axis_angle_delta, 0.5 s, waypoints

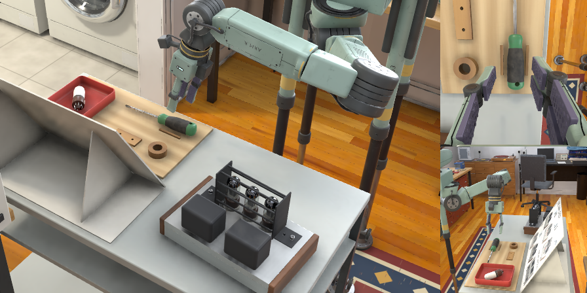R 536 -254 104, -1 -23 -97, -100 8 -1, 46. Base. Camera 1631 356 1037, -69 -32 -65, -45 89 4

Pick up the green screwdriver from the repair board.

position: -0.1 -0.1 -1.3; rotation: -0.89 0.39 -0.25 0.4
base: 0.0 0.0 0.0
